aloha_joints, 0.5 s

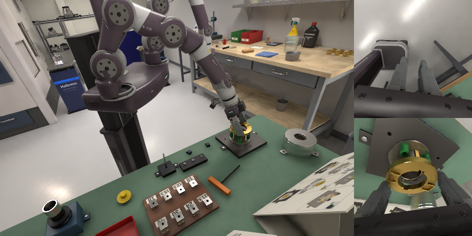R joints -26 29 74 43 -46 17 75, 514 -17 935, 41 -4 -91, 11 99 1, 91. L joints 40 19 22 119 0 20 -140, 296 388 1059, -1 0 -100, 99 -17 -1, 24. Torso joints 855. Base. Camera 475 -687 1420, -31 78 -54, 95 29 -12
[0.702, 0.330, 0.386, 2.076, -0.004, 0.352, -2.438, 0.26, -0.462, 0.512, 1.289, 0.758, -0.806, 0.305, 1.311, 0.97, 0.855, 0.000, 0.000, 0.000]

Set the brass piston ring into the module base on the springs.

[0.703, 0.330, 0.387, 2.077, -0.003, 0.351, -2.440, 0.26, -0.459, 0.539, 1.325, 0.705, -0.851, 0.291, 1.340, 0.83, 0.856, 0.000, 0.000, 0.000]
